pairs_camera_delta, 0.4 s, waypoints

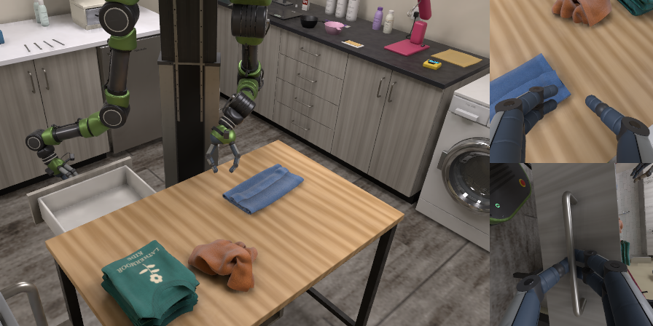R -668 86 1837, 77 60 -19, 29 -60 -75, 0, tips 0 -4 145, 12 7 146, -12 3 144. L -75 19 1618, 2 100 -2, -99 2 -11, 39, tips 0 29 146, 12 -27 146, -12 -27 147. Base. Camera 1851, 5 -83 -56

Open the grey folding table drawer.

R: position x=-12 y=-9 z=+9 rotation rx=+0.3 ry=-0.7 rz=+0.1 thumb thumb_x=+0 thumb_y=+13 thumb_z=-6 index index_x=+0 index_y=-11 index_z=-6 middle middle_x=+0 middle_y=-12 middle_z=-7 | L: position x=+0 y=+0 z=+0 rotation rx=-0.1 ry=+0.0 rz=+0.0 grip=+1 thumb thumb_x=+0 thumb_y=+0 thumb_z=+0 index index_x=+0 index_y=+0 index_z=+0 middle middle_x=+0 middle_y=+0 middle_z=+0 | base forward=+0 left=+0 turn_left=+0.0
